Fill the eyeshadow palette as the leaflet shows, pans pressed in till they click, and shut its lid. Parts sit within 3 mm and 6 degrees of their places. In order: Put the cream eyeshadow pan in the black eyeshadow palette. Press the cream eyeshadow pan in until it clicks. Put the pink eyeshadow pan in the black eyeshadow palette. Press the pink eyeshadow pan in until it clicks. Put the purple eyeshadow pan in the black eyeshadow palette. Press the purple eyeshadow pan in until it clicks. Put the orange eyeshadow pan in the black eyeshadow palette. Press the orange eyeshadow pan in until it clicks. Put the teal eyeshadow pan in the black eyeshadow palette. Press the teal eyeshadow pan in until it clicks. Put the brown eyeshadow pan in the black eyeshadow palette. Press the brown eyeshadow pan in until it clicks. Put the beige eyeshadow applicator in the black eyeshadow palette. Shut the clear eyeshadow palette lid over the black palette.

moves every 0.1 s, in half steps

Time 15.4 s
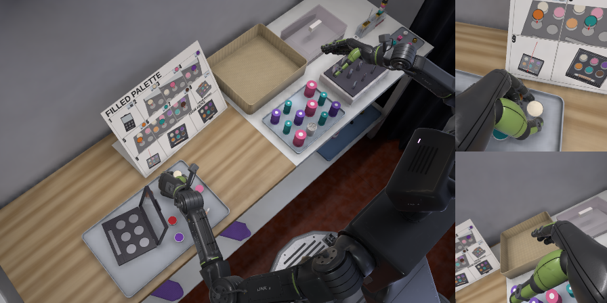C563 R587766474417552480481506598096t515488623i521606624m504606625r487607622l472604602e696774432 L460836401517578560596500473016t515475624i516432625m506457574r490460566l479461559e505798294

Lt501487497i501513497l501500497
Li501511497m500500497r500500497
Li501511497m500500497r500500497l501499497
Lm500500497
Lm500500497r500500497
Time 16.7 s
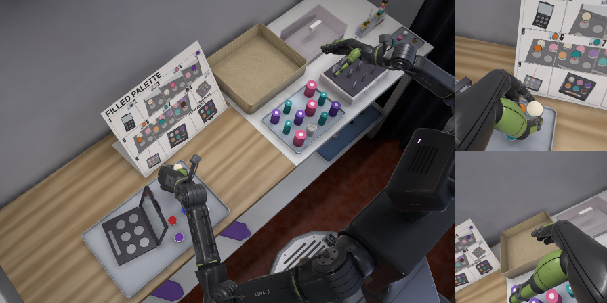C563 R587766473417552480481506598096t515488623i521606624m504606625r487607622l472604602e696774432 L462811396515578560597500475015t515474624i515434625m507455563r490458557l479459552e501792289

L464406458r500499499l500499499e474448478
L448422450
L432438442
L422458436502502500500
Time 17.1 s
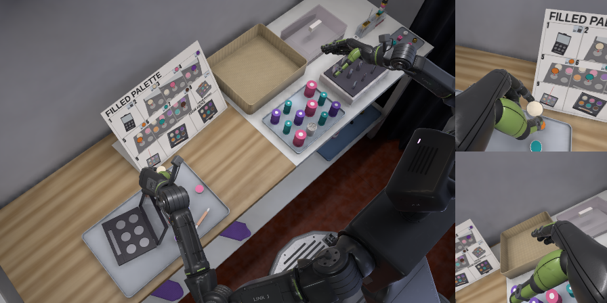C563 R587766473417552480481506598096t515488623i521606624m504606625r487607622l472604602e696774432 L450797385515579559597500475015t515474624i515434625m507455563r490458556l478458551e497782284

L420480432
L420504430504502500500
L422524430
L428544432502502500500
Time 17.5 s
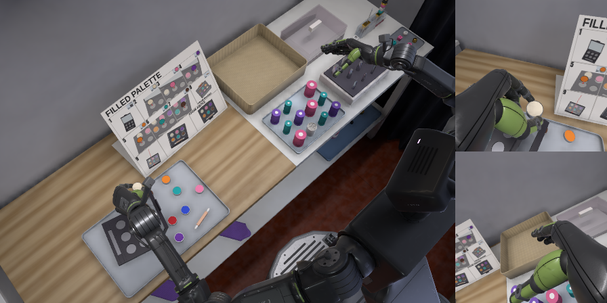C563 R587766473417552480481506598096t515488623i521606624m504606625r487607622l472604602e696774432 L432799371517578561596500473015t515474624i515434625m507455563r490458556l478458551e497778278

L438560438
L450576444500502500500
L462584452
L476584464500500502500
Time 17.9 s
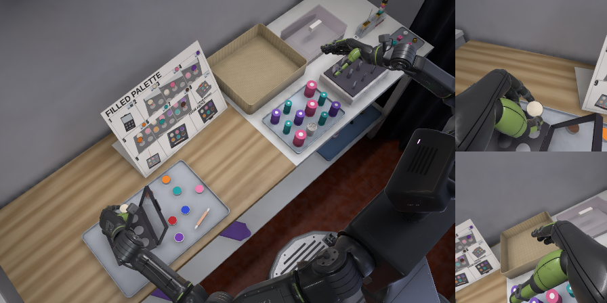C563 R587766473417552480481506598096t515488623i521606624m504606625r487607622l472604602e696774432 L422816360519577561596499472015t515474624i515434625m507455563r490458556l478458551e498782279

L490576476
L502556488
L508538496
L506516502t500488497i502511497r500499500
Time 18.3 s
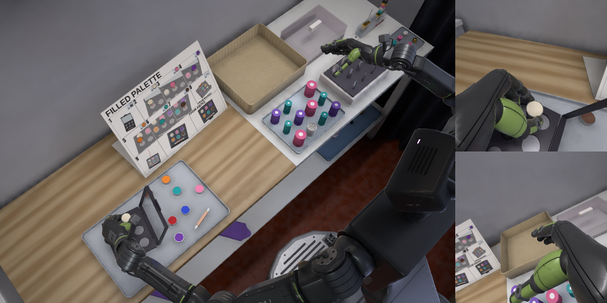C563 R587766473417552480481506598096t515488623i521606624m504606625r487607622l472604602e696774432 L422828358518577561596500472015t515474624i515434625m507455563r490458556l478458551e500787280

hold
L502496500
hold
hold
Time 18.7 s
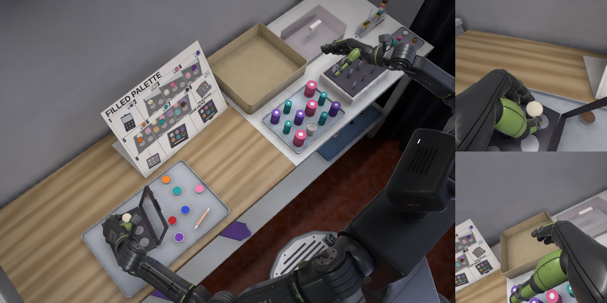C563 R587766473417552480481506598096t515488623i521606624m504606625r487607622l472604602e696774432 L422828358518578561596500472014t514474624i515434625m507455563r490457556l478458551e500787281

L510504504e500496494
L518510510
L520514510
L516516508
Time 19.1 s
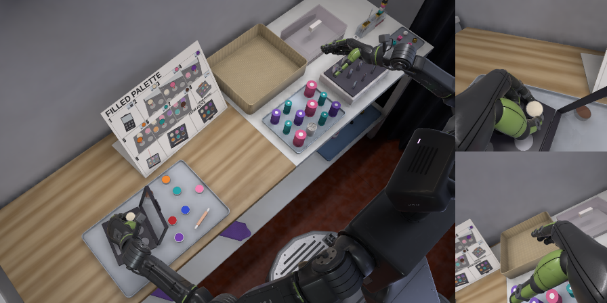C563 R587766473417552480481506598096t515488623i521606624m504606625r487607622l472604602e696774432 L425831360518578561596500472014t514474624i515434625m507455563r490457556l478458551e501787279

L508518504
L504514502
hold
hold
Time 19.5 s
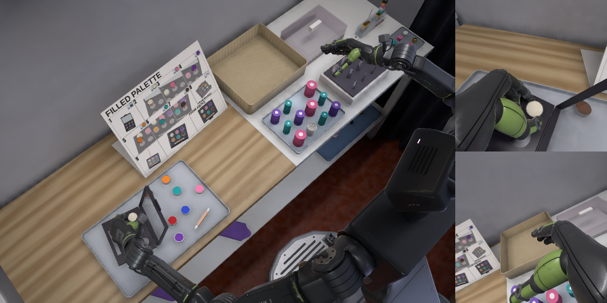C563 R587766473417552480481506598096t515488623i521606624m504606625r487607622l472604602e696774432 L426833360518577561596500472014t514474624i515434625m507455563r490457556l478458551e502789280

hold
Lt501494499i501506499
Lt500499500i500501500
Lt500502500i500498500
Lt500502500i500498500
Lt500502500
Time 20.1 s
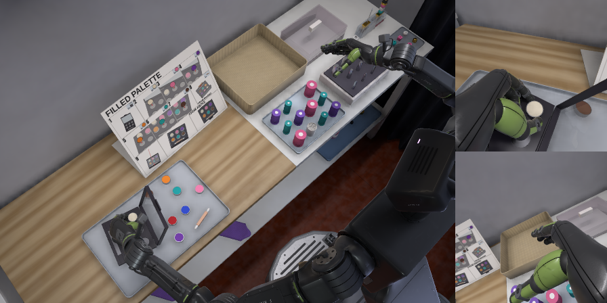C563 R587766473417552480481506598096t515488623i521606624m504606625r487607622l472604602e696774432 L426833360518577561596500472018t514476624i515431625m507455563r490457556l478458551e502789280

Li500499500
Li500499500m500500502r500501501l500501501
L500494500i500498500m500501506r500500503
L500490500t501501500i500498500r500502506l501502505
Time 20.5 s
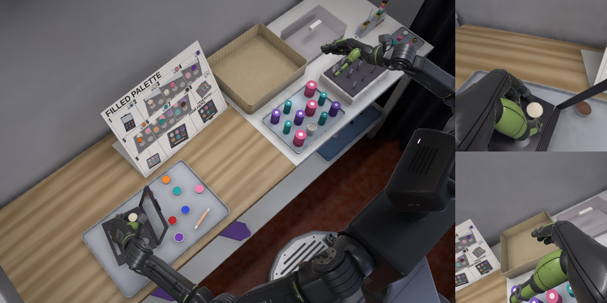C563 R587766473417552480481506598096t515488623i521606624m504606625r487607622l472604602e696774432 L426833360518577561596500472019t514477624i515430625m507456565r490458557l478459552e502789280

L502486498m500500506r500501504l500501503
L502482498t501496500i500504500m500500506r500502507l501502507
L502482496i500504500
L502486498i500504500
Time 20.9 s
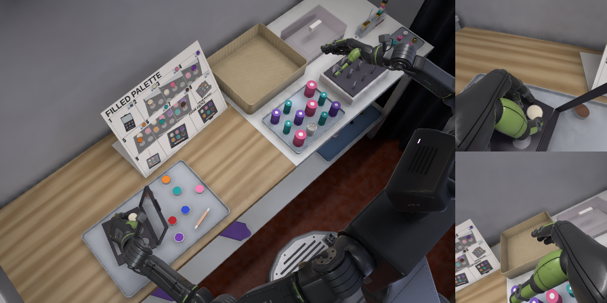C563 R587766473417552480481506598096t515488623i521606624m504606625r487607622l472604602e696774432 L425830360518578561596500472016t515475624i515432625m507456573r490460565l479461558e501787279

L502492498t500497500i500504500
L502494500i500504500
L502494500t500498500i500504500
Lt500497500i500504500
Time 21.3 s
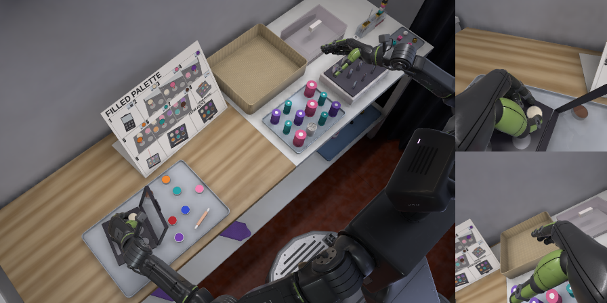C563 R587766473417552480481506598096t515488623i521606624m504606625r487607622l472604602e696774432 L426829360518578561596500472011t515472624i515436625m507456574r490460566l479461560e501787278

Li500504500
L500500498t499497500i500505500
L500504498t500497500i501505500
L502506500i501505500
